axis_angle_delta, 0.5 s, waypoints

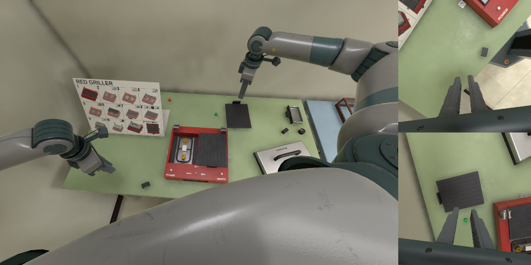R 562 -396 206, -1 1 -100, -75 66 1, 27. L 391 255 190, -1 -1 -100, -91 -42 1, 17. Base. Camera 118 -21 780, 46 -16 -87, -32 -95 0

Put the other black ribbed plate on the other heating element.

right position: 7.3 -4.4 -8.9; rotation: -0.02 -0.05 1.00 18.0
left position: 1.6 5.4 0.4; rotation: 0.52 -0.85 0.07 0.6
base: 0.0 0.0 0.0
